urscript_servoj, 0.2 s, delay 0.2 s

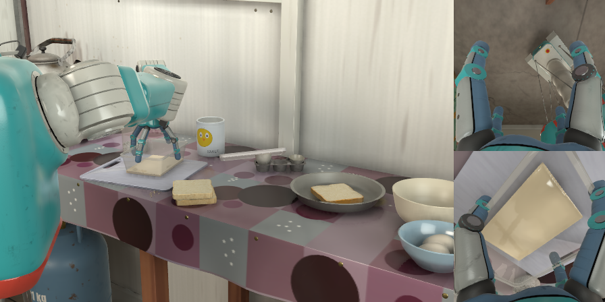R joints 74 38 -47 35 68 -92 -55, 633 -371 46, 0 1 -100, 47 88 1, 110, tips 0 -67 124, 89 0 112, 0 56 124, -92 0 111. L joints 106 22 -67 81 -77 99 -7, 418 -33 229, 0 0 -100, 0 -100 0, 126, tips 0 73 123, 73 0 123, 0 -73 123, -73 0 123. Torso joints 375. Camera -739 -350 456, 95 -15 -29, -16 -99 -1
servoj([1.2991, 0.6646, -0.8190, 0.6046, 1.1922, -1.6119, -0.9557]) # right
rq_move(32) # right
set_thumb([0.000, -0.067, 0.124]) # right
set_index([0.089, 0.000, 0.112]) # right
set_middle([0.000, 0.056, 0.124]) # right
set_ring([-0.092, 0.000, 0.111]) # right
servoj([1.8495, 0.3810, -1.1609, 1.4114, -1.3514, 1.7246, -0.1230]) # left
rq_move(0) # left
set_thumb([0.000, 0.073, 0.123]) # left
set_index([0.073, 0.000, 0.123]) # left
set_middle([0.000, -0.073, 0.123]) # left
set_ring([-0.073, 0.000, 0.123]) # left
set_torso([0.375])

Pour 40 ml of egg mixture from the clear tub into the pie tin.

servoj([1.3151, 0.6780, -0.8137, 0.6212, 1.1935, -1.6410, -0.9482]) # right
rq_move(62) # right
set_thumb([0.000, -0.059, 0.126]) # right
set_index([0.077, 0.000, 0.119]) # right
set_middle([0.000, 0.046, 0.125]) # right
set_ring([-0.081, 0.000, 0.118]) # right
servoj([1.8495, 0.3818, -1.1606, 1.4133, -1.3512, 1.7246, -0.1219]) # left
